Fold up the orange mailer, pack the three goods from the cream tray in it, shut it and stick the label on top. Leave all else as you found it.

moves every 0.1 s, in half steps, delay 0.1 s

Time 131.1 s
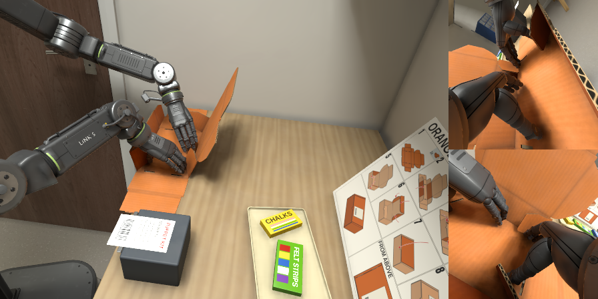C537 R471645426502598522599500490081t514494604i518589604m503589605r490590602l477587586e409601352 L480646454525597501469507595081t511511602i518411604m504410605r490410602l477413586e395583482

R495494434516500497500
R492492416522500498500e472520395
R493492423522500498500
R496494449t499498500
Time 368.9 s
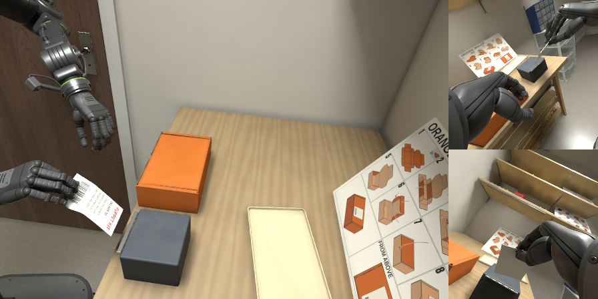C537 R441605357580554526557418494000t512533604i518540605m503545605r490544601l477540592e348597286 L433615402498595470413514548025t513480605i518442605m503441605r489442602l477440592e375572491

R527500542t502509497i499495498 L545502525506522498500
R546500571 L574502545510534497500
R559498586 L594500557513542494500
R563498594500498500500t503511496 L603498560513544494500
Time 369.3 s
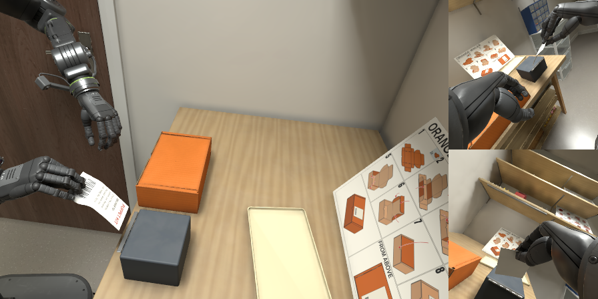C537 R445605364580554525557418494000t512532604i517540605m503545605r490544601l477540592e352602296 L439616406496596474420512558025t513480605i518442605m503442605r489442602l477440592e382567493

R563498594t503512496i500494498m500497499 L603498560513544494500
R561498595t503513495i500493497e569528591 L601498559513544494500
R560498593m501496498e584520581 L600498557512546493500
R563498594t503514495i498491496m501495498e593512574 L601496556512546493500
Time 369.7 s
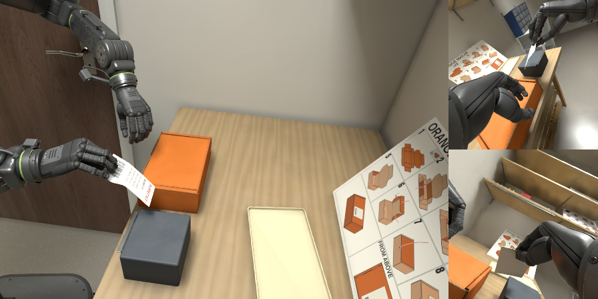C537 R456605379580554526557418494000t512533604i519541605m503545605r490544601l477540592e363607311 L456616417493598482436509577025t513480605i518442605m503442605r489442602l477440592e392563490

R563498594i498490496m501494498e588506577 L600498554512546493500
R563500594e578500584 L600498554515546493500
R561498592e572494589 L599498556515546493500
R560498593e578486584 L597498557515548493500
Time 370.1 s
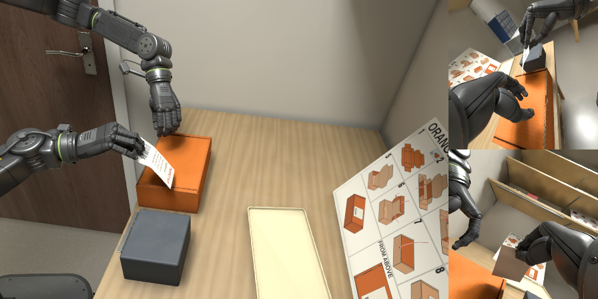C537 R466605394580554526557418494000t513533604i521540605m504544605r490544601l477540592e376608324 L472617426492599491458505591025t513480605i518442605m503442605r489442602l477440592e404563482

R561498592e593476574 L597498557515548493500
R551498577e586474556 L580498545512540493500
R533498548e559480534 L552498527
hold
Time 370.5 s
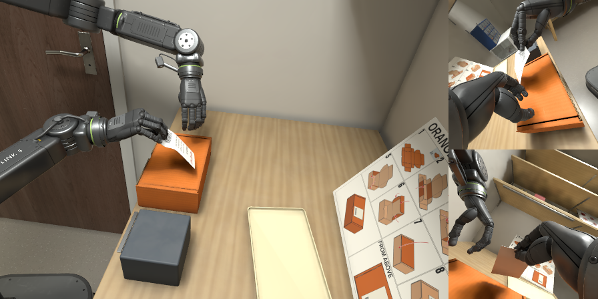C537 R476606408580553526557418494000t513533604i521539605m504544605r490544601l477540592e388605334 L487617435494600498481501598025t513480605i518442605m503442605r489442602l477440592e417561470

hold
Rt502510497i495493497m500496498
hold
R500502497
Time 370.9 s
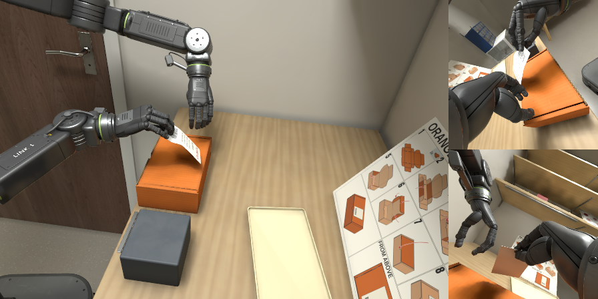C537 R476605410580554526557418494000t513533604i519540605m504544605r490544601l477540592e389604334 L489617436495600500484499599025t513480605i518442605m503442605r489442602l477440592e418560469

R500514497i499493497e515496493
R499528496e523494486
R496540495e521494488
R493544495t504511496i501494498
